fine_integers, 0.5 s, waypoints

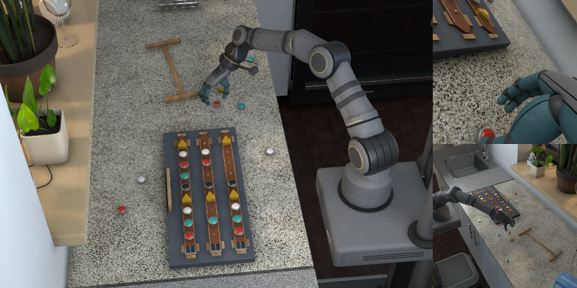R 438 -384 40, 0 0 -100, 94 33 0, 43, tips 13 12 104, 20 67 105, 5 67 105. Base. Camera 512 1194 1481, -3 -69 -72, -100 7 -3
43811,-38367,3999,18143,25637,7,4281,1266,1181,10417,2013,6718,10531,526,6726,10523,0,0,0

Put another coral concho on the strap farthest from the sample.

43582,-39747,3618,17908,25752,-128,4329,1278,1157,10417,2012,6739,10532,524,6760,10521,9,61,0
